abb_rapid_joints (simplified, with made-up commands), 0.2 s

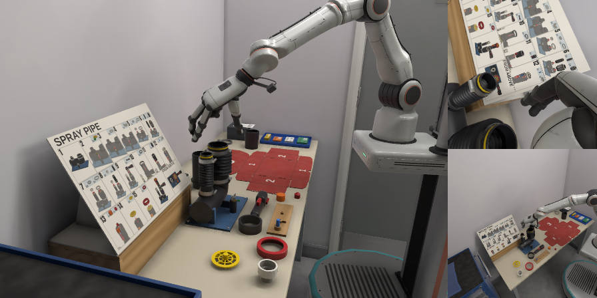R joints -26 26 92 -38 31 9, 717 266 262, 13 -27 -96, 89 45 -1, 136, tips 22 -16 175, 33 147 177, 8 139 179, -14 57 93, -31 55 85. Torso joints 568. Base. Camera 563 1388 586, 11 -94 -32, -99 -12 1
MoveAbsJ [-26.4,26.4,91.7,-38.4,31.4,8.7], v10, fine, tool0;
g_MoveTo 136.3;
Set_thumb [21.8,-15.5,175.2];
Set_index [33.3,147.4,177.5];
Set_middle [8.1,138.6,178.9];
Set_ring [-13.7,56.9,93.1];
Set_little [-30.5,55.1,84.9];
Set_torso [568.4];
Set_base [0.0,0.0,0.0];

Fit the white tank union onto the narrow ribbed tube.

Set_thumb [21.7,-15.6,175.8];
Set_index [33.8,148.5,177.4];
Set_middle [8.4,149.1,178.2];
Set_ring [-13.7,56.9,92.7];
Set_little [-30.2,55.1,84.9];
Set_base [0.1,-0.1,0.0];
